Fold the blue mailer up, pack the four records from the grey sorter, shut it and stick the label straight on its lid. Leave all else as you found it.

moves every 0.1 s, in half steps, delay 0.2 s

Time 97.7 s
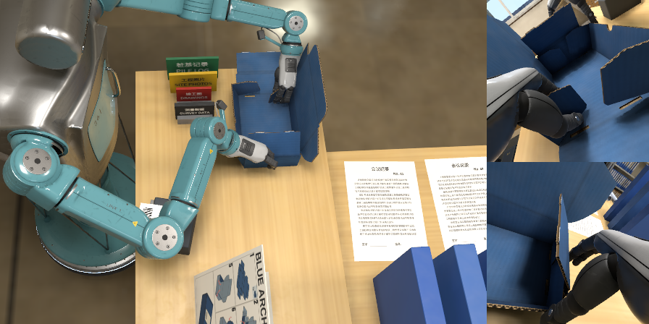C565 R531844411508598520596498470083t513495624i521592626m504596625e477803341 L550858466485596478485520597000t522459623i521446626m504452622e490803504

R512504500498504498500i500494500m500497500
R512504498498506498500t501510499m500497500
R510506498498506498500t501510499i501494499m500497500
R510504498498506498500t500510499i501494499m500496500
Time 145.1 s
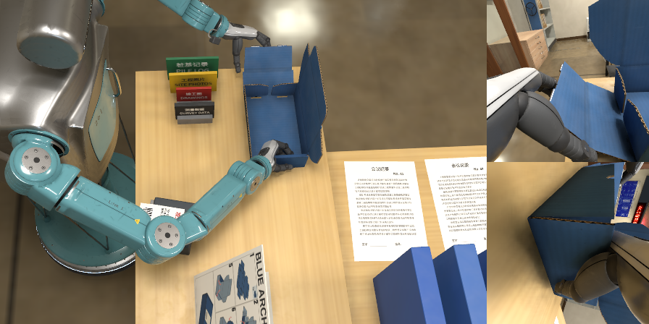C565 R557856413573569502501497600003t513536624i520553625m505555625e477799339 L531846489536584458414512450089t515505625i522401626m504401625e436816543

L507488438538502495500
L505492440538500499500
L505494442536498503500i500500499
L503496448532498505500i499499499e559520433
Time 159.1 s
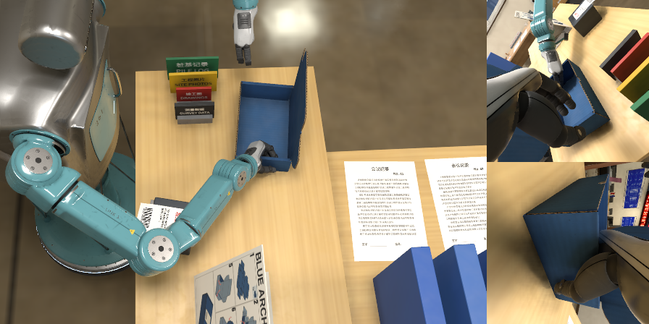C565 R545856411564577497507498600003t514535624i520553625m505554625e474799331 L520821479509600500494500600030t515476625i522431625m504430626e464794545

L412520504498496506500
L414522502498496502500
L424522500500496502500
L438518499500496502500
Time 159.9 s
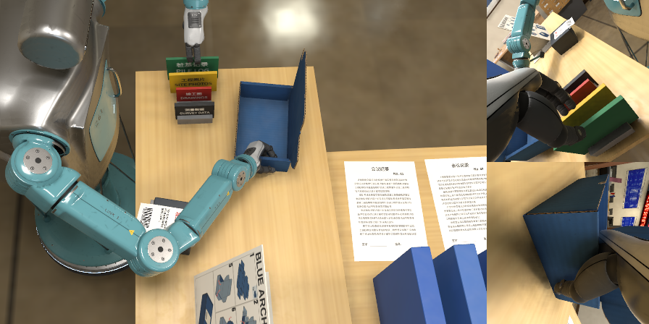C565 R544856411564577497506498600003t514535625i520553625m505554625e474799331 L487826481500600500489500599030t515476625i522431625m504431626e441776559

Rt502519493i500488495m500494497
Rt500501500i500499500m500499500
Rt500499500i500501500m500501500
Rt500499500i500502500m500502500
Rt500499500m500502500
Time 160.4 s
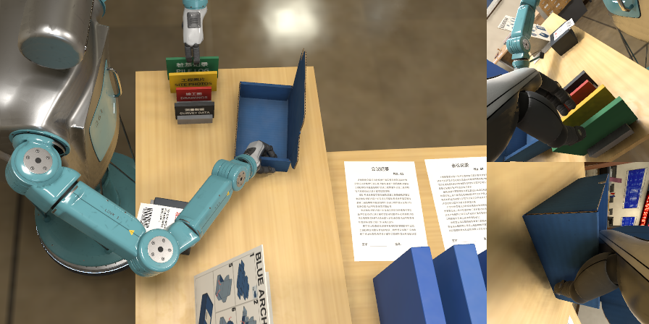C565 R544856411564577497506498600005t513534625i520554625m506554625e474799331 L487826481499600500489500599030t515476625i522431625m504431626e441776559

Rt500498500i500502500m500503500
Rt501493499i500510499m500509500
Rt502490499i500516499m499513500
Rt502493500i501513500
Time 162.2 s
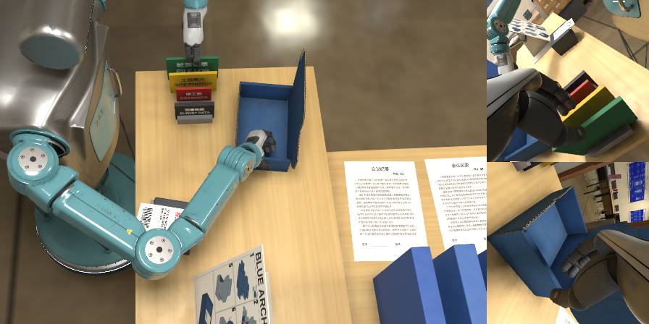C565 R540835408546589497510498599030t515524624i521569625m504570625e477784327 L487826481499600500489500599030t515476625i522431625m504431626e441776559

R491484454523558534500e477490466
R493488454523558532500 L500510502
R493490454523558532500 L498526504500502500500
R493490452521558532500 L498536504500504500500
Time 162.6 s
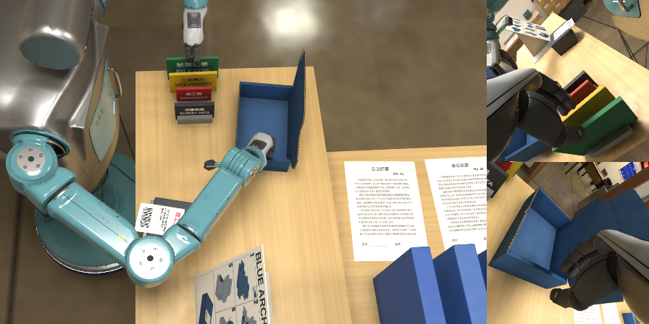C565 R536827400519598501543491590030t515524624i521569625m504570625e474780321 L487826481499600500489500599030t515476625i522431625m504431626e441776559

R493490452521558532500 L500538502
R495490454523558528500 L500538500
R497490458525560526500 L500536500
R503488464528560517500e471498473 L500528500
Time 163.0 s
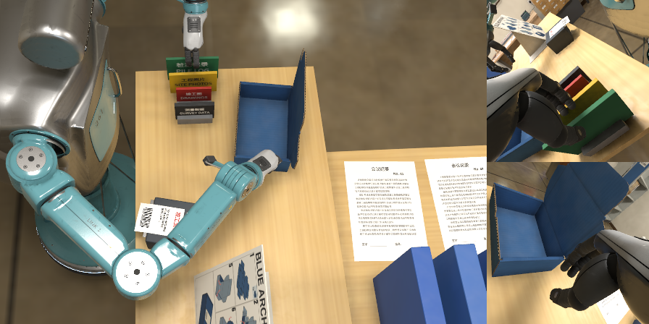C565 R533825390499599512578493563030t515524624i521569625m504570625e468779314 L487832481499600500491500600030t515476625i522431625m504431626e441778559

R509488472530560509500
R514490478532562505500
R518488484532562501500
R518488486532562499500 Lm500498501
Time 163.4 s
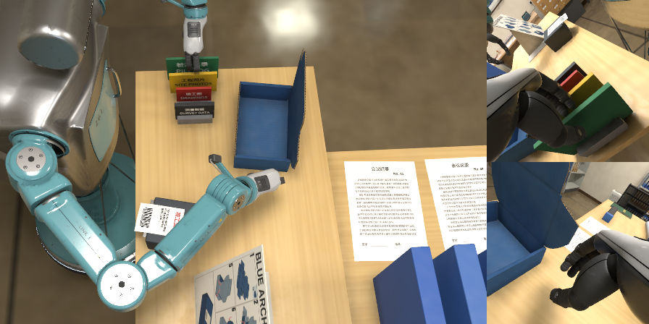C565 R534822384496594533597496523030t515524624i521569625m504570625e462779308 L487836481501600498491502600029t515476625i522431625m504432625e441779559

R518488488532562497500 Lm500497501
R516490490530558497500
R514490492526548497500
R510492494518534500500 Lm500497501
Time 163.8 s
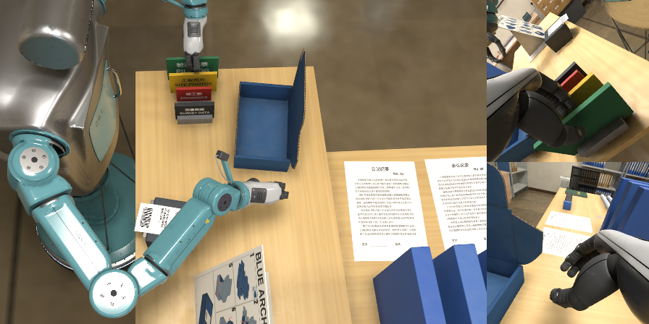C565 R538819381515584552597496478030t515524624i521569625m504570625e458784306 L487836481501600498491502600029t515476625i522431625m504432625e441779559

hold
R502502500502504500500 Lm500497502
hold
Lm500497502
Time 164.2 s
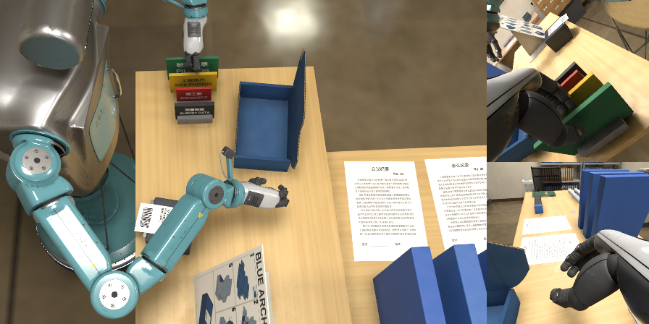C565 R540817380529577557589500454030t515524624i521569625m504570625e458788307 L487836481501600498491502600030t515476625i522431625m504431625e441779559

hold
hold
R500498500
R498498500 Lm500499501
hold
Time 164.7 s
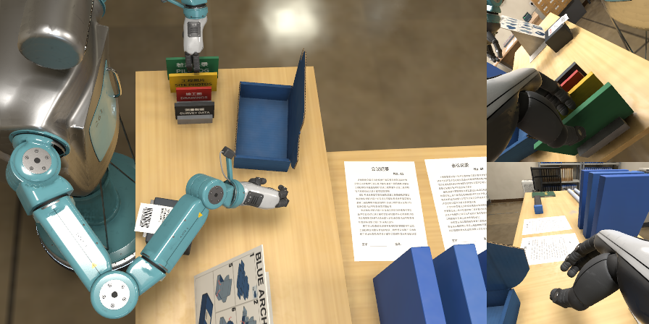C565 R540818380530576557589500454030t515524624i521569625m504570625e458788307 L487836481501600498491502600030t515476625i522431625m504430626e441779559

hold
Lt500498500i499501500m500501500
Lt500494500i499505500m500505500
Lm500505500
Lt500494500i500505500m500505500
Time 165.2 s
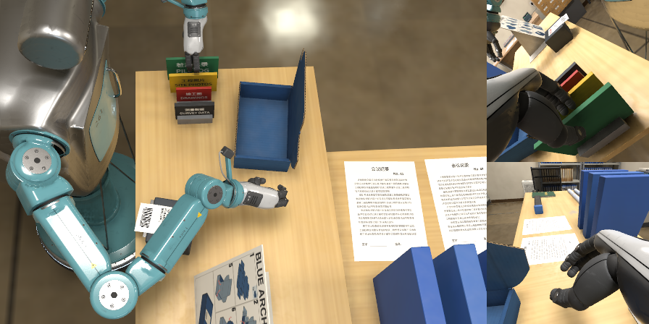C565 R540817380530576557589500454030t515524624i521569625m504570625e458788307 L487836481501600498491502600030t515476625i521431625m504430626e441779559

Lt500495500i500505500m500504500
Lt500495500i500505500m500505500
Lt500495500i500505500m500505500
Lt500495500i500505500m500505500
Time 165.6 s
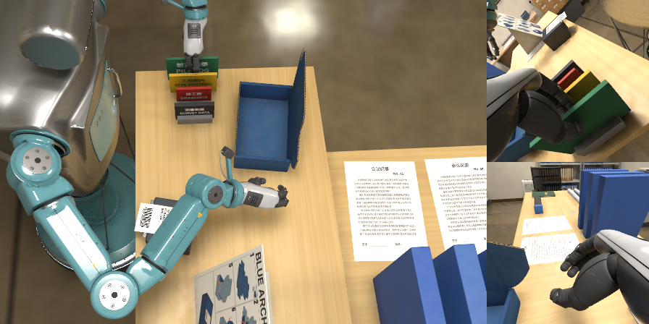C565 R540817380530577557589500454030t515524624i521569625m504570625e458788307 L487838481500600499491501600017t515469625i521437625m504437625e441780558

Lt500495500i500505500m500505500
Lt500495500i500506500m500505500
Lt500498500i500502500m500501500
Lt500492497i500504498m500501499
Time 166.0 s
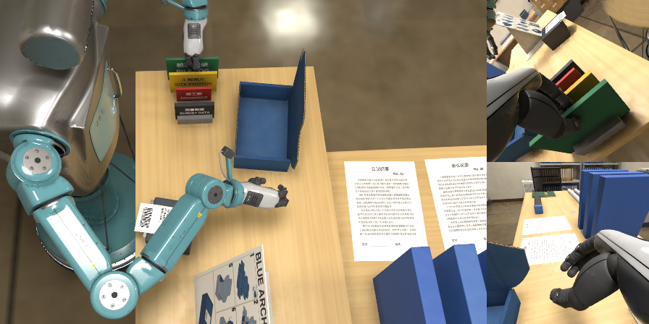C565 R540817380530577557589500454030t515524624i521569625m504570625e458788307 L487838481499600500491500600006t516464625i521443626m504442625e441780558

Lt501485494i500507496m500503497
Lt501482493i499510495m500505497
Lt501484494
Li499511496m500506498
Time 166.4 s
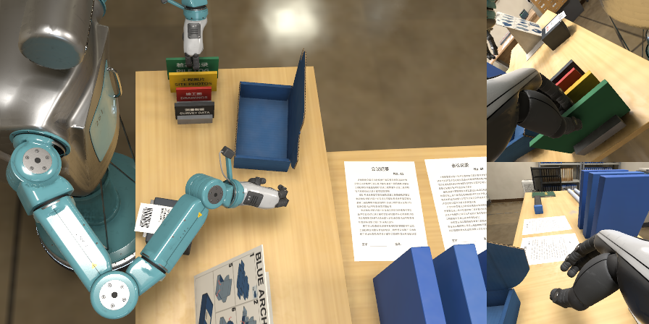C565 R540817380530577557589500454030t515524624i521569625m504570625e458788307 L487838481499600500491500600004t516462625i521444625m504443625e441780558

hold
hold
hold
hold
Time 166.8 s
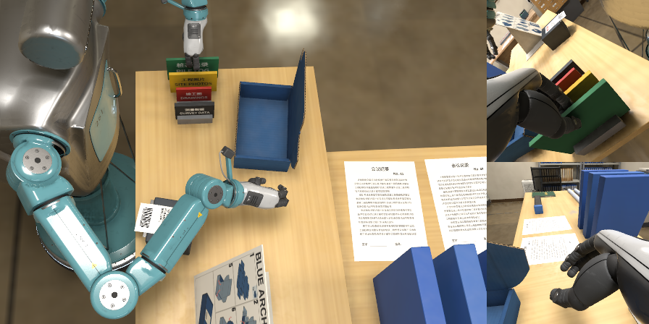C565 R540817380530577557589500454030t515524624i521569625m504570625e458788307 L487838481499600500491500600003t515462624i521444625m504443625e441780558

hold
hold
L498498500
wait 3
L500470500
L500440500
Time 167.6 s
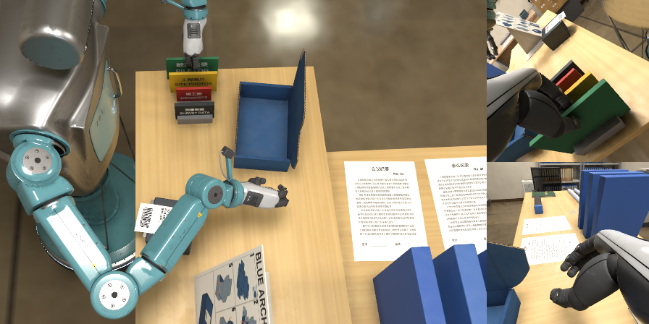C565 R540817380530577557589500454030t515524624i521569625m504570625e458788307 L487838481499600500491500600003t515462624i521444625m504443625e441780558

L500420500
L502412500
L502408500
L510412494500494500500
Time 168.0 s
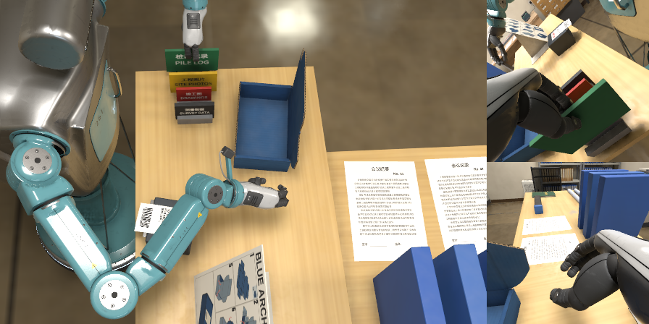C565 R540817380530577557589500454030t515524624i521569625m504570625e458788307 L487825481500600500491500600003t515462624i521444625m504443625e441776559

L537438469498478498500e552548479
L569466443494460498500
L591488426492450498500
L596500420492446496500
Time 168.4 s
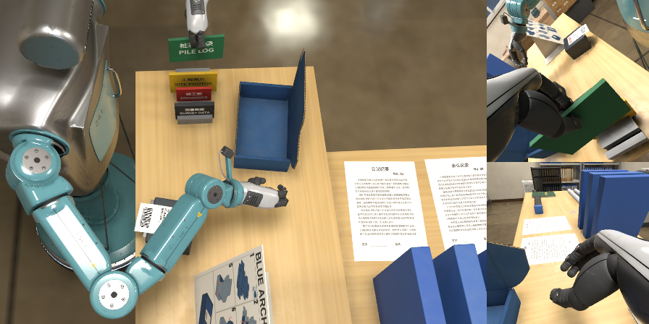C565 R540817380530577557589500454030t515524624i521569625m504570625e458788307 L492809477501600499481501598003t515462624i521444625m504443625e446778557

L592508418490442492500
L586514422488438486500
L573522433486438478500
L557526443483440472500
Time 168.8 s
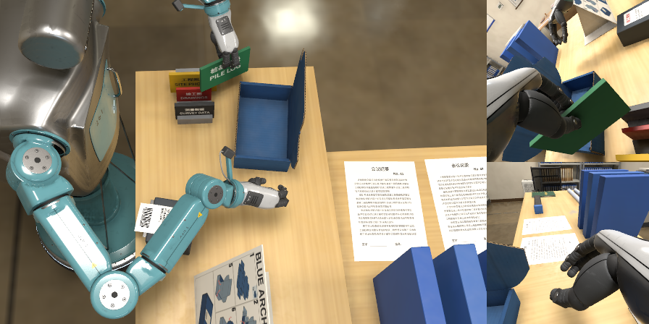C565 R540817380530577557589500454030t515524624i521569625m504570625e458788307 L512810461505600494444508583003t515462624i521444625m504443625e466793544

L543532451481442466500
L537534455481442462500
L533536455481442462500
R500500498 L533534455481444464500
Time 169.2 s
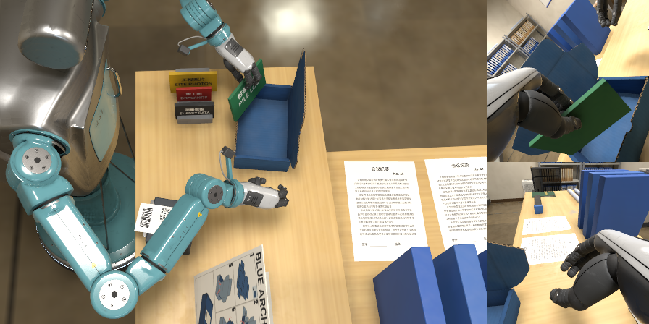C565 R540817380530577557589500454030t515524624i521569625m504570625e458788307 L525815449528595489419530550003t515462624i521444625m504443625e472804532

L529532459483448466500
L523530466487454470500
L514520478494472482500
L504510492498490492500
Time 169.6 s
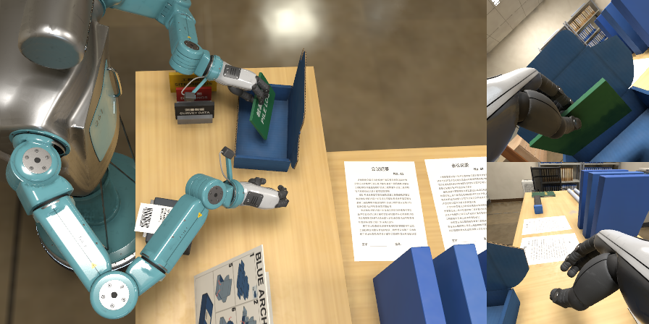C565 R540817380530577557589500454030t515524624i521569625m504570625e457788307 L533821441553584494416554512003t515462624i521444625m504443625e471821515

L500502500500498498500
L498502502
hold
hold
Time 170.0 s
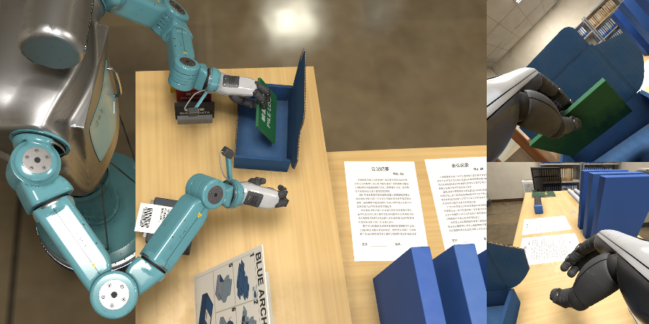C565 R540817380530577557589500454030t515524624i521569625m504570625e457788307 L534823439558581497419558504003t515462624i521444625m504443625e469826508

L500500500e508494506
Le524476516
Lt502485495m501506497e538456523
Le545444525
Le544440523
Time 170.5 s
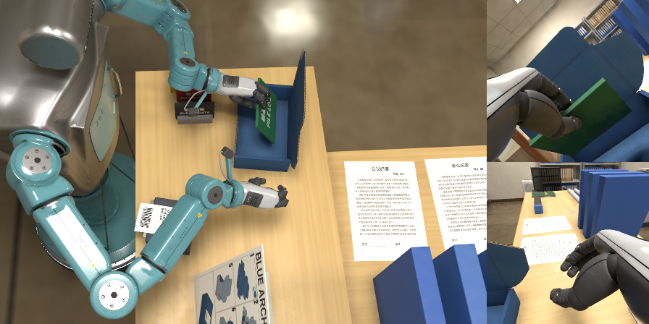C565 R540817380530577557589500454030t515524624i521569625m504570625e457788307 L534823439558581497419559504003t515462624i521444625m504443625e471824509

L500500500e542438517
Le540438513
Le538436509
Le534438505
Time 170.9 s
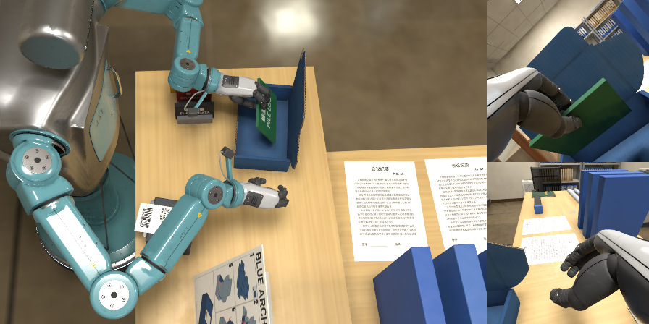C565 R540817380530577557589500454030t515524624i521569625m504570625e457788307 L534823439559581497419559504003t516462624i521444625m505444625e480812514

hold
hold
L500504500e502496500
L506526500500500496500e498506502
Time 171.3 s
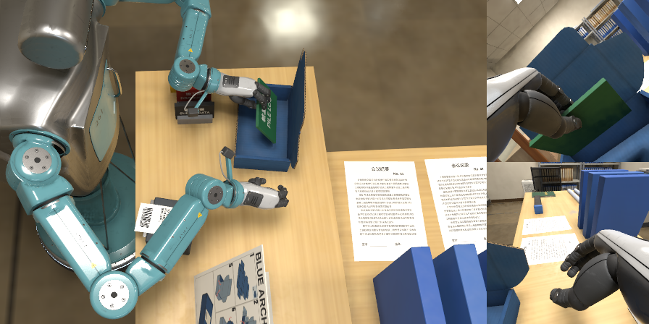C565 R540817380530577557589500454030t515524624i521569625m504570625e457788307 L534823439559581497419559504003t516462624i521444625m505444625e486801515

L514552500500500492500e490520500
L516566500500500490500e486530498
L516566498500502490500e486530496
L514564498500502490500e486528492
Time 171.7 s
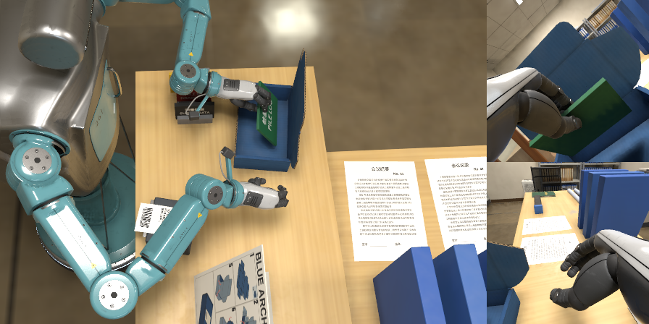C565 R540817380530577557589500454030t515524624i521569625m504570625e457788307 L535828439560580497420561504003t516462625i521444625m505444625e486802515

L514556498498500492500e488524492
L508534500498500494500
hold
hold
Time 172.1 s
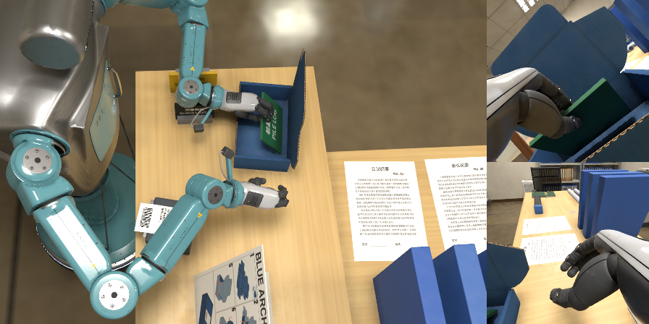C565 R540817380530577557589500454030t515524624i521569625m504570625e457788307 L539841439566575497425566504003t516462625i521444625m505444625e483808513

hold
L506500500500500506500t501492497i500505498m500503498
L510498500502500510500t500499500i500501500m500501500
L512498500502500512500t500501500i500499500m500499500
